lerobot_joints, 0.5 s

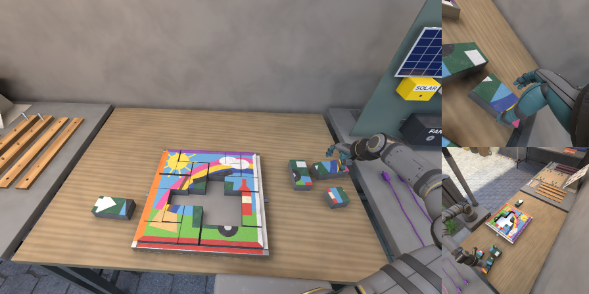R joints 71 60 63 82 -38 36 -26, 562 -221 65, 0 0 -100, 98 22 0, 69, tips 13 -2 104, 18 80 106, 3 80 106. Torso joints 495. Base. Camera 20 163 669, 70 5 -71, 7 -100 0
{"j1.pos": 71.3, "j2.pos": 59.8, "j3.pos": 62.5, "j4.pos": 81.7, "j5.pos": -38.1, "j6.pos": 36.4, "j7.pos": -25.7, "grip.pos": 86, "thumb_x.pos": 12.6, "thumb_y.pos": -1.7, "thumb_z.pos": 104.5, "index_x.pos": 18.0, "index_y.pos": 80.0, "index_z.pos": 105.5, "middle_x.pos": 3.0, "middle_y.pos": 80.1, "middle_z.pos": 105.7, "t1.pos": 495.2, "forward.pos": 0.0, "left.pos": 0.0, "turn_left.pos": 0.0}

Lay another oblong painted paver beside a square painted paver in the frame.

{"j1.pos": 70.7, "j2.pos": 61.9, "j3.pos": 61.2, "j4.pos": 82.5, "j5.pos": -39.7, "j6.pos": 34.0, "j7.pos": -25.7, "grip.pos": 82, "thumb_x.pos": 12.6, "thumb_y.pos": 1.3, "thumb_z.pos": 104.5, "index_x.pos": 18.0, "index_y.pos": 78.0, "index_z.pos": 105.5, "middle_x.pos": 3.0, "middle_y.pos": 78.1, "middle_z.pos": 105.7, "t1.pos": 495.5, "forward.pos": 0.0, "left.pos": -0.1, "turn_left.pos": 0.0}
